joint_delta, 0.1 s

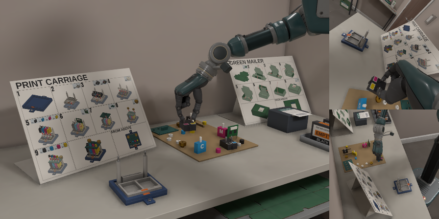R joints 13 71 -41 103 78 -34 -24, 448 -292 137, 1 0 -100, 76 65 0, 13, tips 15 26 124, 16 64 125, 7 45 63, -10 43 56, -22 41 51. Torso joints 911. Base. Camera 53 692 445, 42 -87 -26, -90 -44 1

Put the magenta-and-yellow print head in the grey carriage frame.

R527452488547401450581487t501517496i502484495m500500500r500499500l501500501 B500500500
